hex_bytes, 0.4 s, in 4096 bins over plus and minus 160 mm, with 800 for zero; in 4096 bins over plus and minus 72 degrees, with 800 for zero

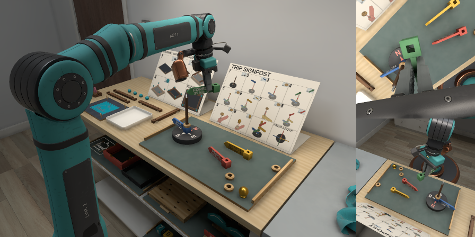R 103 359 927, 14 99 4, 28 0 -96, 7. Camera 624, -1 47 88, 100 3 0

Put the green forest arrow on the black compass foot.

49B4F47ED82A8036C0FFF
